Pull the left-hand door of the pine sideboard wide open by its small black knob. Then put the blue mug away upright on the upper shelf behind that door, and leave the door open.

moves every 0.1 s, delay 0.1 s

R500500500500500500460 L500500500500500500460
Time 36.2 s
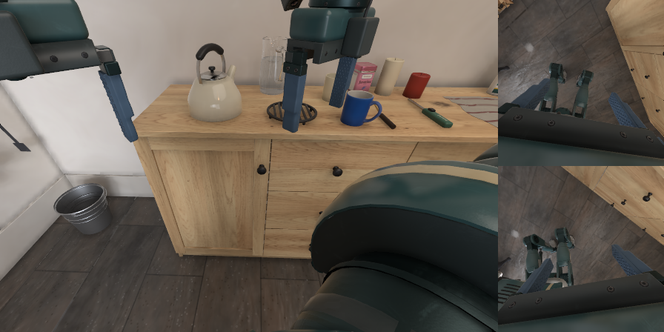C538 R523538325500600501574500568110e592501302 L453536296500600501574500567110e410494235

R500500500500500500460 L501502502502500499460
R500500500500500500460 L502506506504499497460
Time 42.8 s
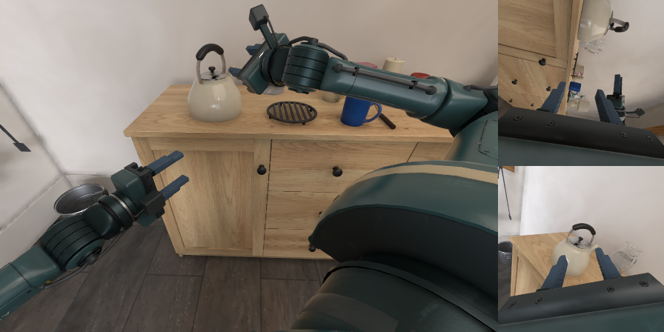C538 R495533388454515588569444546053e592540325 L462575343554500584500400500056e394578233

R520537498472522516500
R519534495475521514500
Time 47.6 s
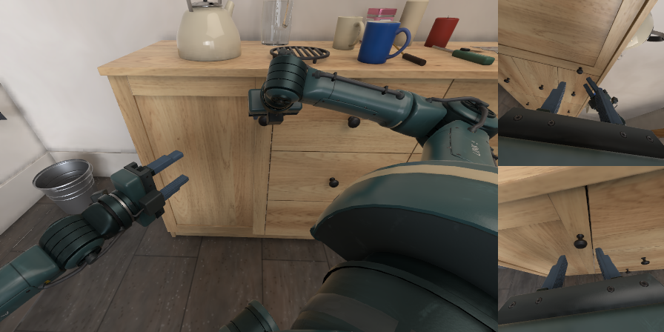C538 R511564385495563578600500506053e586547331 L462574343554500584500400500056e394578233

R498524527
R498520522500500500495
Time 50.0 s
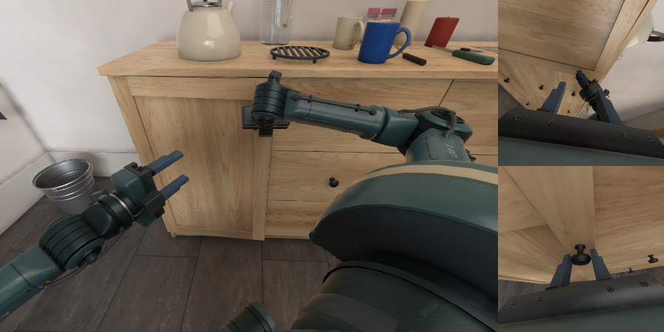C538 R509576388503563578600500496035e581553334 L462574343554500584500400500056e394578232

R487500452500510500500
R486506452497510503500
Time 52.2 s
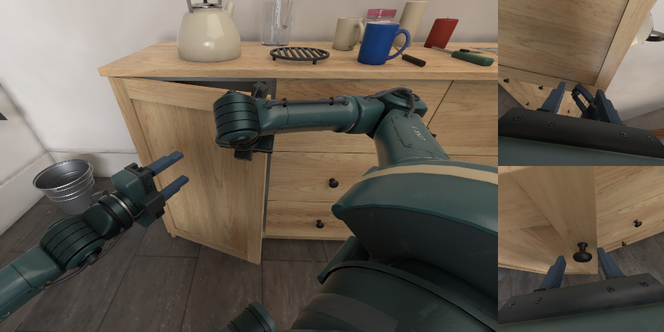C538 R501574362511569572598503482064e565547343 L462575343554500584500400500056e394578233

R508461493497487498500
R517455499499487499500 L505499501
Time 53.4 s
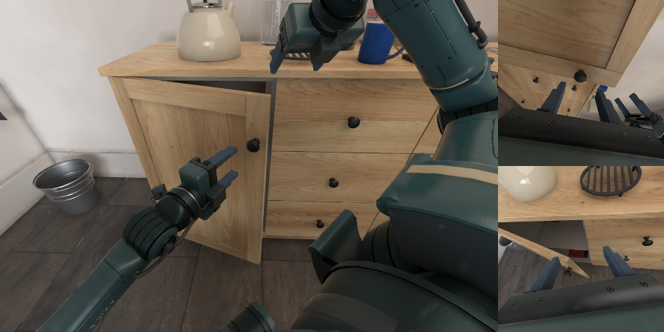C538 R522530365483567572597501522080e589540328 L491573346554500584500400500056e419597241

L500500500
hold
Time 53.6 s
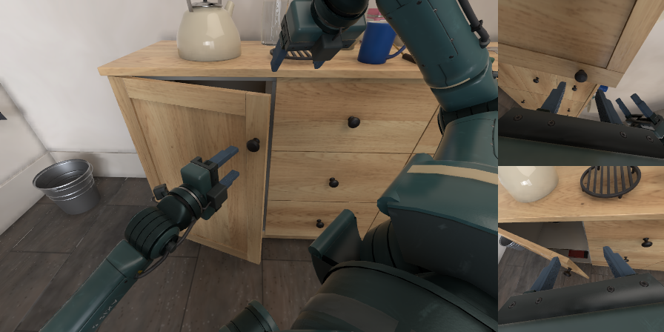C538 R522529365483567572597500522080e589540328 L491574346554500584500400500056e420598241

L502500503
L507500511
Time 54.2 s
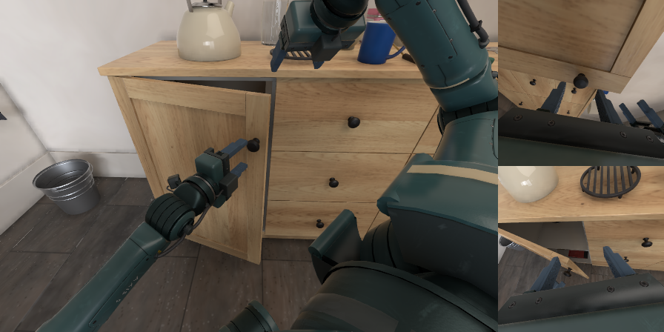C538 R522529365483567572598500522080e589540328 L497574356554500584500400500056e425594247

L514500523500500500492
L511500518
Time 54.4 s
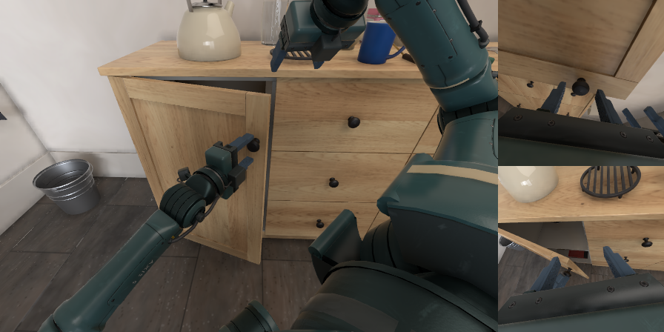C538 R522529365483567572598500522080e589540328 L500574361554500584500400500056e429591252

L507500512
L503500506
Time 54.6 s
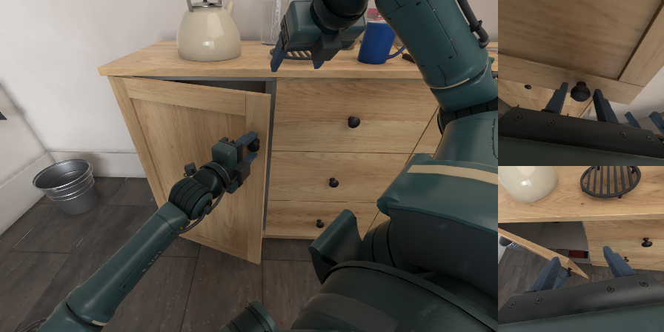C538 R522529365483567572598500522080e589540328 L502574364554500584500400500048e432588255

hold
hold
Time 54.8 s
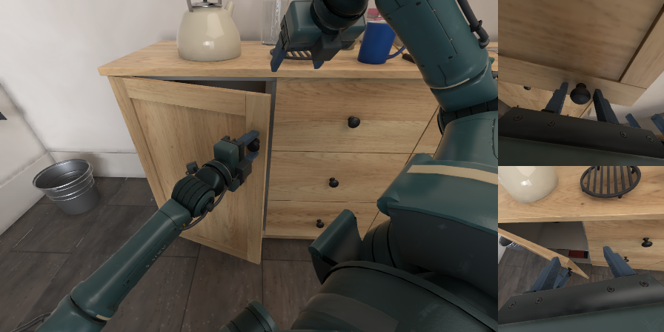C538 R522529365483567572598500522080e589540328 L503574365554500584500400500048e433587256

L500500499500500500460
L500500500500500500460
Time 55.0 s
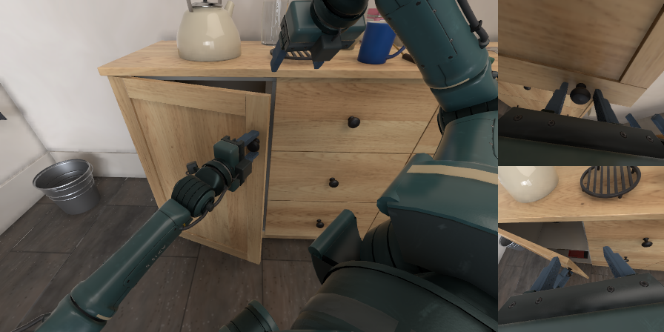C538 R522529365483567572598500522080e589540328 L503574365554500584500400500048e433587256

L500500500500500500460
L500500500500500500463
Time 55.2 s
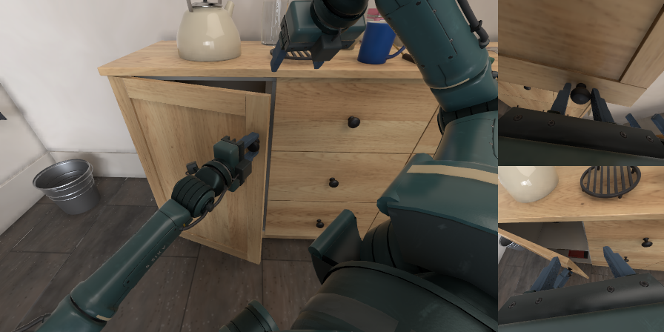C538 R522529365483567572598500522080e589540328 L503574365554500584500400500034e433587256

hold
hold
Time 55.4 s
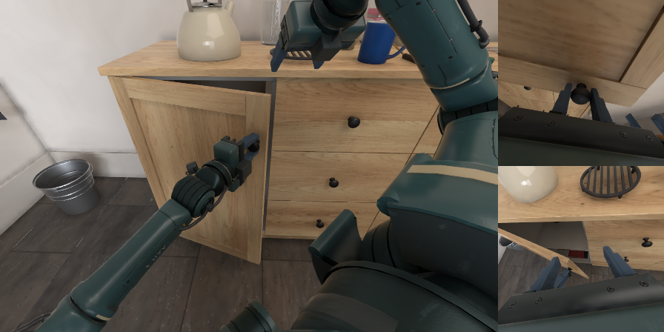C538 R522529365483567572598500522080e589540328 L503574365554500584500400500033e433587256

hold
hold
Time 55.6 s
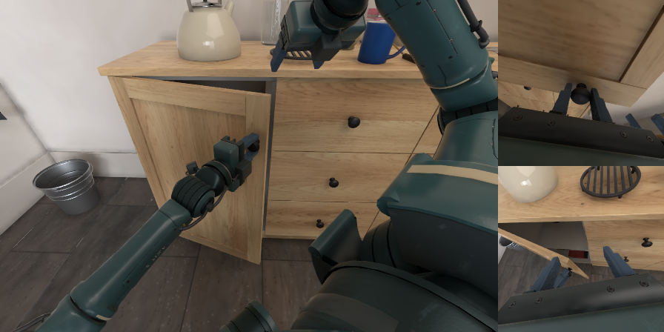C538 R522529365483567572598500522080e589540328 L503574365554500584500400500033e433587256

R503500501500500500530 L499499496
R507498503500499500500 L495499487
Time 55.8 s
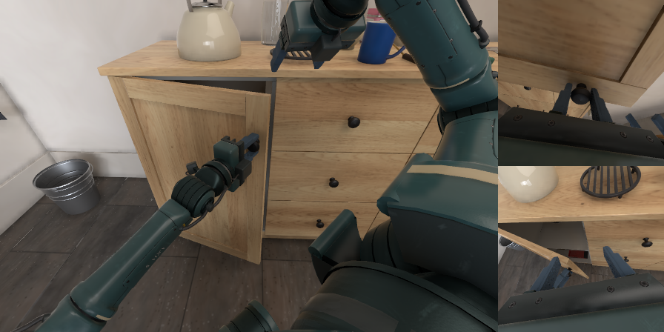C538 R522529365483567572597500522080e589540328 L503574365554500584500400500033e433587256

R513496506 L489499476500499500500
R518495509501498501500 L483499466
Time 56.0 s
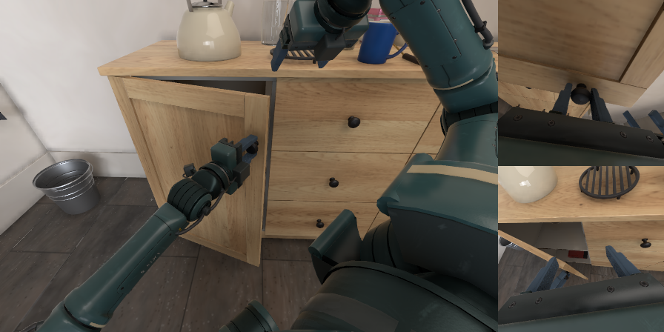C538 R524529366483567572597500523093e590541327 L501574362554500584500400500034e432588255

R523494512501497501500 L477500459
R528493514501496500500 L472500455
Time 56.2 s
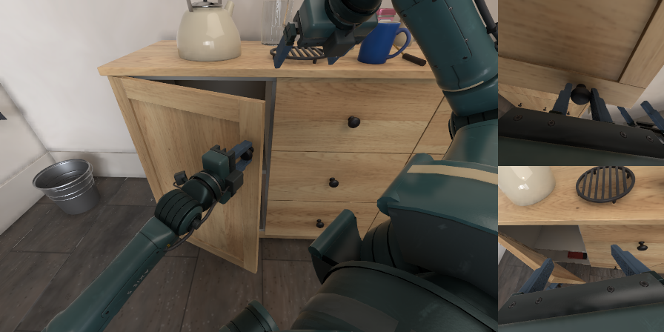C538 R528528368481566572597501524110e592542325 L497574354554499584500400499034e428594249

R530492516501496500500 L469500455499499500500
R532491517502496501500 L466500456
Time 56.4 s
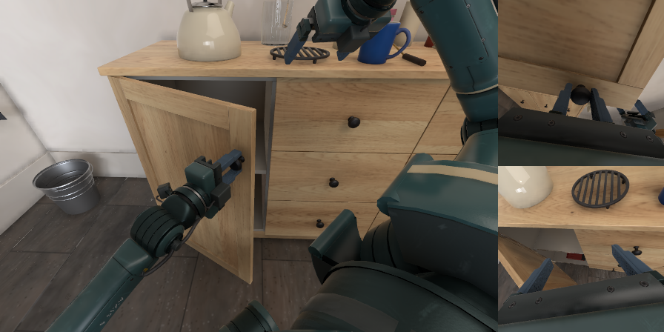C538 R534526371479566572596501527110e596543321 L491574345554499584500400499034e422598242

R533491517502496501500 L463500457
R534491516502496501500 L461500459499498500500
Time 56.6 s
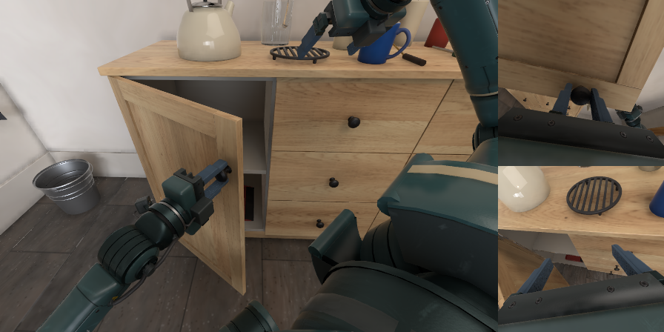C538 R541524375476565572595501530110e599545318 L483574336554499584500400499034e416601234

R533491517502496500500 L459500462
R533492517502496500500 L457500465
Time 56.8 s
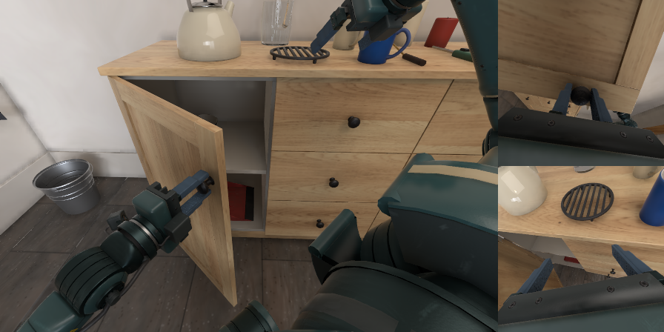C538 R548523378474564572594501533110e601546314 L475574328553499585500400499034e408601225

R532492517501496500500 L455500467
R533492516501496501500 L453500469499498500500
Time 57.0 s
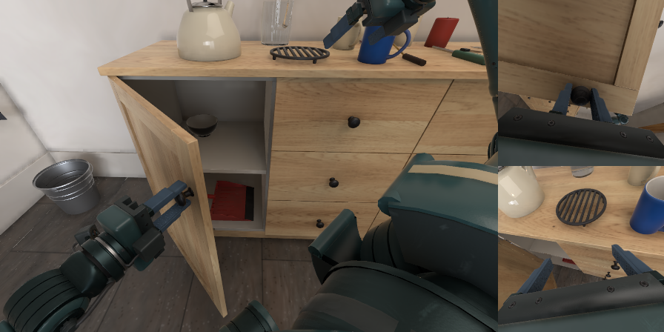C538 R554521381471563572593501537110e602547313 L466574320553499585500400499034e400598216

R532491516502496501500 L451500471
R533491516502496501500 L449500474499498500500
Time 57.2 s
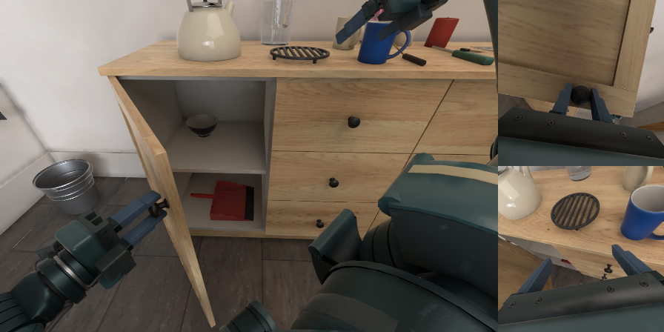C538 R561519385468562571592501540110e602547312 L456574314552499585500400499034e392592206

R532491517502496500500 L448500477499498500500
R533492517501496500500 L446500480499497500500
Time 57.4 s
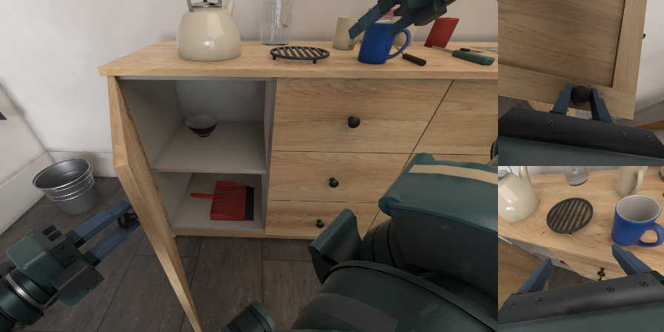C538 R568517388466561571590501543110e602547312 L446574309552499585500400499034e384582198

R533492517501496500500 L443500483
R532491516502496500500 L441499485499497500500
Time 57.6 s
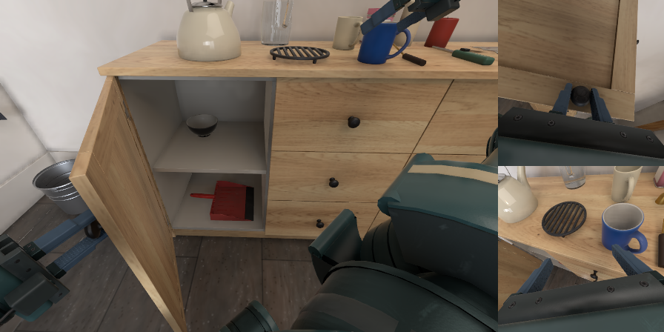C538 R575516392463561570589501546110e601546313 L435574305551499586500400499034e377565192

R532491516502497500500 L441499489500497499500
R532491516502497500500 L442499493
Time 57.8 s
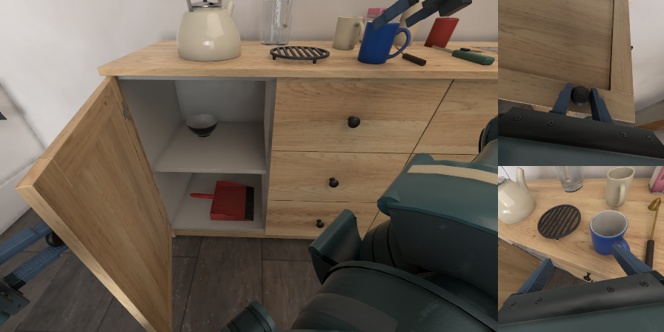C538 R582514395461560570587501548110e600545316 L424574302551499586500400499034e375551187

R529492516501497500500 L441499496500497500500
R525493513501497500500 L440499499
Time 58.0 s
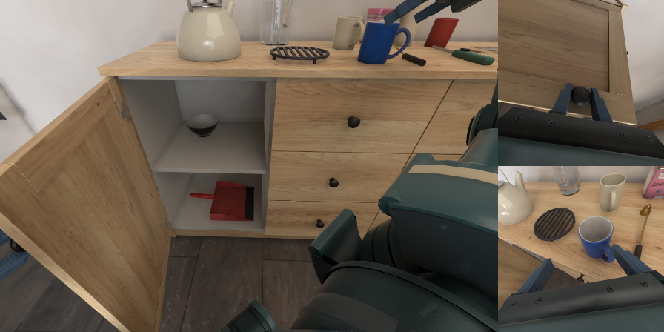C538 R589512398459559570586500551110e596543320 L412574300550500586500400499034e375545185

R520494511501498500500 L441499502500497499500
R517495508501499500500 L441499505500497499500
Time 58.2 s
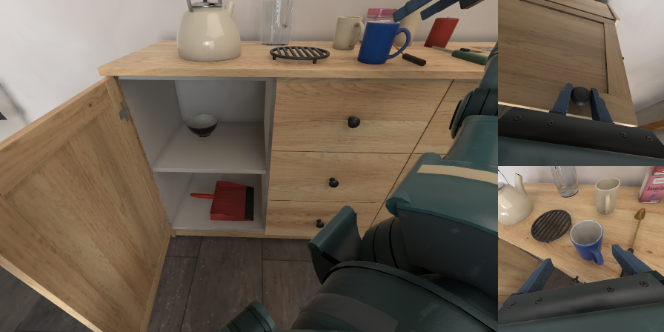C538 R593511401457558569585501553110e592540325 L400574300549499587500400499034e375543184

R511496505501499500500 L444499508
L448499510500497499500
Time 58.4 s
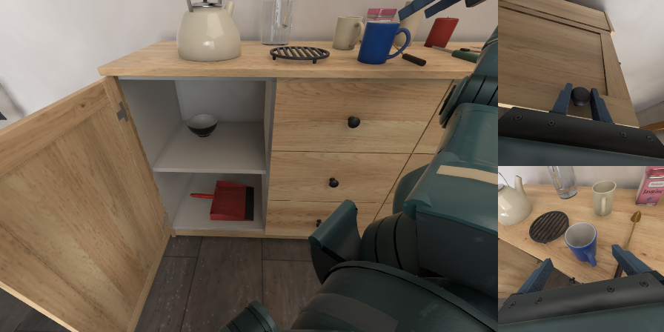C538 R596510402456557569584500554110e588536329 L389574301549499587500400499034e375541185

R502499501 L457499510
L466499509
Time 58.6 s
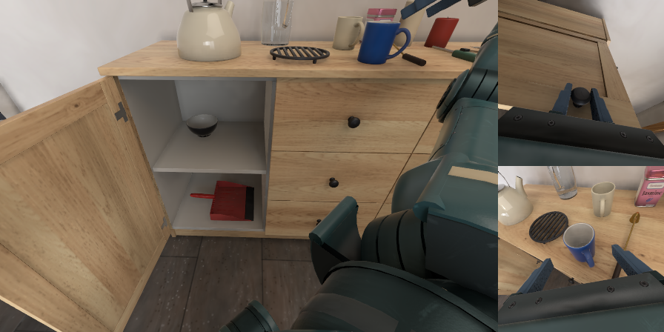C538 R597510403455557569584500554110e587534329 L379574302548500588500400499034e374541189

L478499507500498500529
L489499504
